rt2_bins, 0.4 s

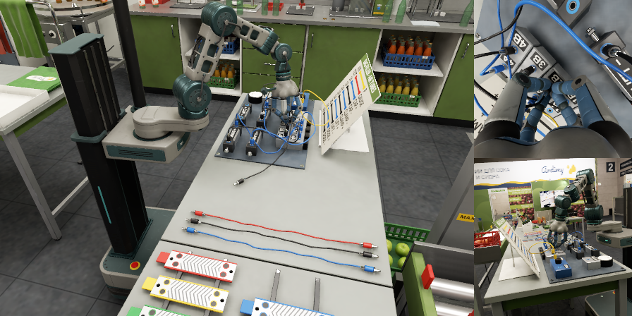R 571 168 919, 18 -20 -96, 11 98 -18, 11, tips 0 -19 156, 10 0 153, 0 11 153, -20 0 156. Base. Camera 572 -1043 1584, -14 80 -59, 99 17 -1

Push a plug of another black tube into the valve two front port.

0 128 128 150 130 131 128 222 128 123 128 136 128 129 128 135 129 122 128 129 128 128 128
